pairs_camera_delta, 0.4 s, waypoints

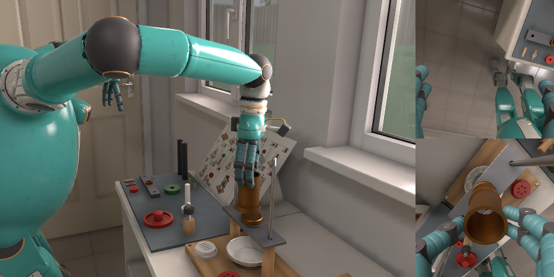R 95 85 775, -1 96 27, -37 24 -90, 41, tips 0 -30 145, 12 29 147, -12 28 147. L -376 -134 1358, -1 97 26, 57 22 -79, 126, tips 0 75 145, 12 -74 147, -12 -74 147. Base. Camera 521, 1 -96 -27

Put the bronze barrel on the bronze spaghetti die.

R: position x=+9 y=+16 z=+1 rotation rx=+0.1 ry=+0.2 rz=+0.0 grip=-14 thumb thumb_x=+0 thumb_y=+21 thumb_z=-7 index index_x=+0 index_y=-17 index_z=-5 middle middle_x=+0 middle_y=-17 middle_z=-4 | L: position x=+0 y=+0 z=+0 | base forward=+0 left=+0 turn_left=+0.0
